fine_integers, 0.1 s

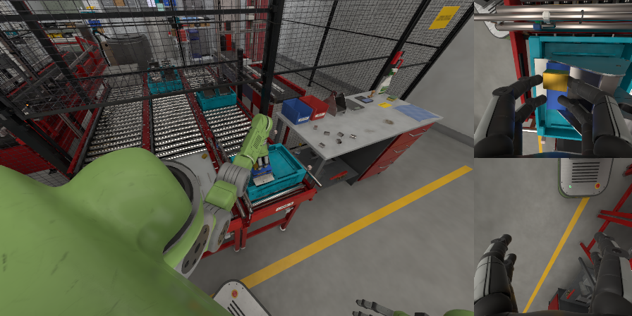R 354 -292 203, 0 0 -100, 0 100 0, 126, tips 18 -74 147, 18 74 147, -18 74 147, -18 -74 147. L 597 364 233, -3 -8 -100, 43 90 -9, 31, tips 18 23 146, 18 -24 146, -18 -18 145, -18 16 145. Base. Head 43 46. Camera 92 56 883, 51 48 -72, 68 -73 0
35445,-29169,20270,1,-31401,-5,12610,1842,-7384,14667,1842,7365,14673,-1842,7365,14673,-1842,-7365,14673,59658,36354,23276,-6860,-30467,1354,3122,1828,2326,14598,1842,-2396,14639,-1842,-1769,14504,-1842,1607,14493,0,0,0,7503,7990

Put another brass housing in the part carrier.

35458,-29178,20264,0,-31404,-7,12610,1842,-7381,14669,1842,7362,14675,-1842,7362,14675,-1842,-7362,14675,59618,36429,22632,-6881,-30522,1445,1636,1828,1901,14492,1842,-1753,14491,-1842,-1775,14500,-1842,1655,14486,0,-3,-1,7501,7990
